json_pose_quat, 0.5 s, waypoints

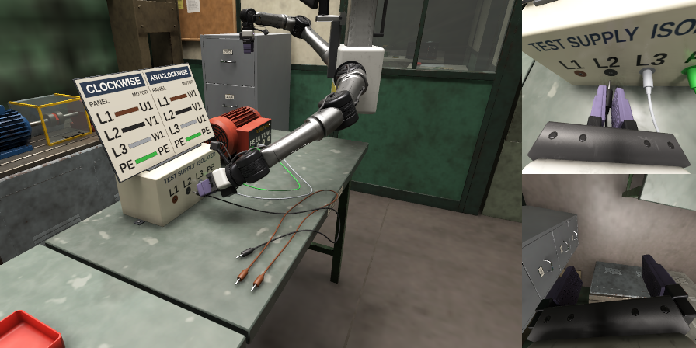R 541 -304 1253, 0 0 -100, 0 100 0, 94. L 511 776 937, 86 -9 -50, -32 -87 -37, 13. Camera 238 1609 1374, 11 -90 -41, -99 -12 0
{"right": {"position": [0.541, -0.304, 1.253], "rotation": [0.000, 0.000, 1.000, 0.000], "gripper": 0.094}, "left": {"position": [0.511, 0.776, 0.937], "rotation": [0.084, -0.834, 0.239, -0.490], "gripper": 0.013}}

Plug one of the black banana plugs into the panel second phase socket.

{"right": {"rotation": [0.000, 0.001, 1.000, 0.000]}, "left": {"position": [0.534, 0.768, 0.937], "rotation": [0.085, -0.834, 0.238, -0.491], "gripper": 0.000}}
